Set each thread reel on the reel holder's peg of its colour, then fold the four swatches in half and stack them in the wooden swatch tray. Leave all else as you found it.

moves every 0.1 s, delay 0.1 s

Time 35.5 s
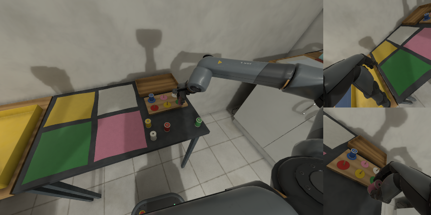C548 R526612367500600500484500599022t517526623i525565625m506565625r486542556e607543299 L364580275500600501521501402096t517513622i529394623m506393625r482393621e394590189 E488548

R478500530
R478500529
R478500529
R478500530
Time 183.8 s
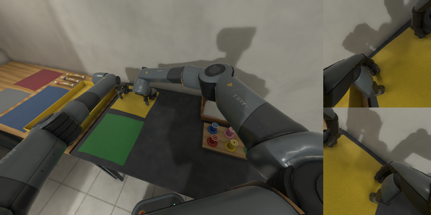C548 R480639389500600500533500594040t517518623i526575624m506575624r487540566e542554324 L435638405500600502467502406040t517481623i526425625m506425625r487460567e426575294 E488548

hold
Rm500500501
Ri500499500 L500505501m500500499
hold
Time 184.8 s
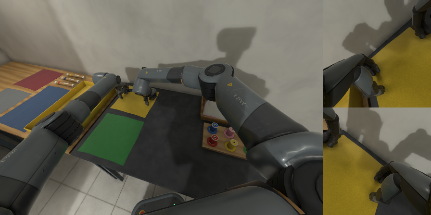C548 R480639389500600500533500594038t517519624i526573625m506574625r487540566e542554324 L435637405500600502467502406039t516482624i526427625m506426625r487460567e428574295 E488548

Ri499494500m500497500 Lt501494500i499505500m500506500
Rt500501499i499494499m500500499 L500504501i499506500m500505500
R501504501i499494499 Lt500495500m500505500
Ri499494500 L499505500t500494500i499507500m500505500
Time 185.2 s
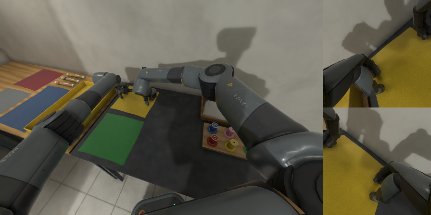C548 R480639389500600500533500594032t517520624i525566625m506571624r487540566e542554324 L435637405501600501467502406030t517478624i526431625m506433625r487460567e428574295 E488548

Lt500494500i499508500m500505500
Ri500495500 Lt500493500i500503499m500505500
Ri499494499 Lt500494500m500505500
R500505499i499493499 Lt500494500m500505500
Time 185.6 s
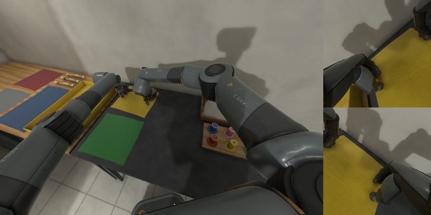C548 R480638390500600501533500594030t517520623i525562625m506572624r487540566e542553324 L435637406501600502467502406020t517472624i525433626m506439625r487460567e428574295 E488548

Rt500501500i500498499 Lt500493500m500506500
Rt501513498i499493498m500494499r500500499 Lt500493499m500506500
Rt502525494i499487495m500489497r500500497 Lt500492499m500506500
R500504499t503532489i499482493m500485495 Lt500491499m500506500
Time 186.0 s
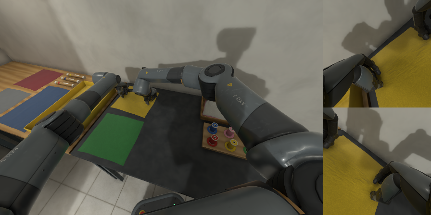C548 R480639390500600501533499594021t517527623i525560625m506569624r487541566e542554324 L435637405500600501467501406011t517468625i525435625m506446625r487460567e428574295 E488548

Rt502524491i499484494m500488496r500500497 L500504501m500506500
R499502501i499489496m500492497r500500497 Lt500490499
R500503501i499487496m500495499 Lt500490499
R500504501t503513495i499486495m500496500r500500497 Lt500490499
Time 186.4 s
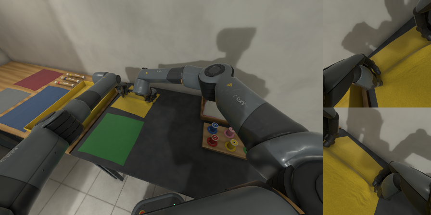C548 R480639389500600500533500594000t516545618i524552623m506555619r487541562e542554324 L435637405500600501467501406004t516464625i525435625m506452625r487460567e428574295 E488548

Rt504515494i499485495m500496500 Lt501489497i500503500m500504498
Rt504516493i499484494m500495499r500501497 Lt503477491i499510498m500509495r500500498
Rt504518493i499483494m500495499 L499505501t505467484i499516495m500515491r500500497
Rt505519492i499483493m500495498r500501498 Lt504468483i499515495m500516490
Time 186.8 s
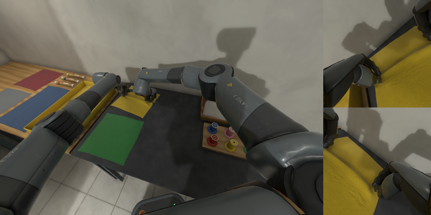C548 R480639390500600501533500594000t515544619i524549624m506552620r487541558e542554324 L435638405500600501467501406000t518452623i525440624m506453624r487460566e428574295 E488548

R500505500t505521491i499483492m500494498r500501498 Lt503476486i499512495m500512492r500500497
Rt506522490m500493498r500501499 Lr500500497
Rm500493497 Lr500500497
Rt506523489 Lm500506496r500500497
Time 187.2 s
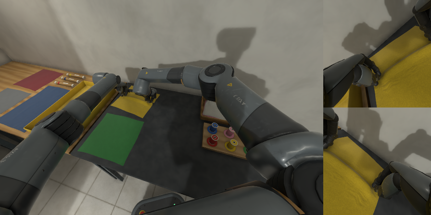C548 R480639389500600500533500594000t515543620i524548624m506551621r486542557e542554324 L435638405501600501467502406000t518448620i525440624m506461620r487460562e428574295 E488548

Rm500493496
R500503500t505517492i499489495m500498498r500500501 L499501501t502485492i499508497m500500499
R500500500t503496501i501513503m500514503r500499505 L499498501t500510501i501494500m500481504r500500503
R500497501t502472504i503530502m500529504r500498508 L499495501t499534504i502480501m500465506r500500506
R500494501t501465503i503534500m500532503r500500507 L500492500t499542504i502477501m500457505
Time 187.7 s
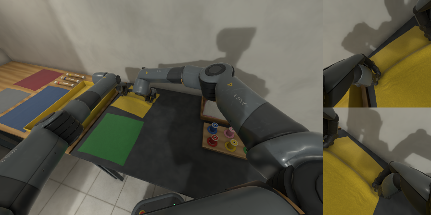C548 R480639389500600500533500595000t515543621i524550625m506553621r487542558e542553324 L435637405500600501467501406000t518448620i525438624m506458620r487460560e427574295 E488548

R500492500i503531498r500499505 L501492500t498539502r500500504
R500491500i501514498r500499503 L500492500t499519499m500486499
R500494500i500504500 L500494500i500498500
Ri500499500 L500497500
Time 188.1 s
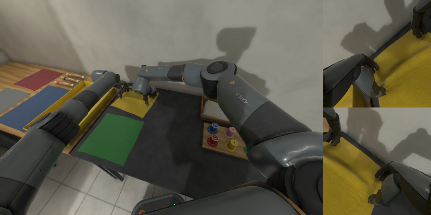C548 R480636389500600500533500594059t516510624i527586625m506585625r487540566e543551324 L435634405500600501467501406058t517490624i527415625m506416625r487460566e425574294 E488548

hold
hold
hold
R499499498500502500500 L500499500500502500500
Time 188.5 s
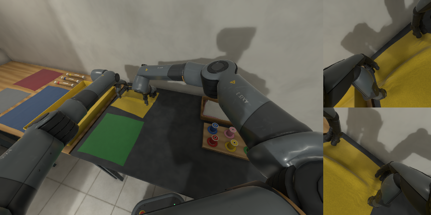C548 R480635389500600500533500594060t516508623i527585625m506585625r487540567e543551324 L435633405500600501467501406060t517492623i527415625m506415625r487460566e425574294 E488548

R498498496500504500500 L500498501500504500500
R497497495501504500500 L500497501500504500500
R497497495501504500500 L500497501500504500500
R497497495500504500500 L500496501500504500500
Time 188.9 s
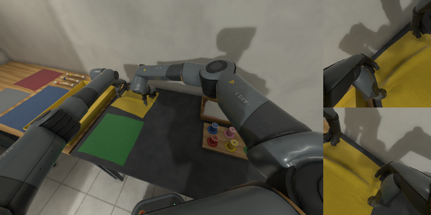C548 R479634387500600501537499593060t516508623i527585625m506585625r487540567e542551324 L435633405500600501463501407060t517492623i527415625m506415625r487460566e427572295 E488548

R497497496500504500500 L500496501500504500500
R498498497
hold
hold
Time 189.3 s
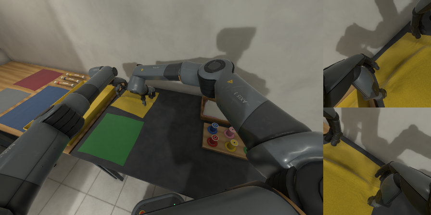C548 R478633386500600501542499591060t516508623i527585625m506585625r487540567e540550323 L435631406501600501458501409060t517492623i527415625m506415625r487460566e430569297 E488548

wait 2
R501503501 L501503500
R502506501500499499500 L501506499500499500500
R502507501 L502506499
R501506501500498500500 L501507498500498500500
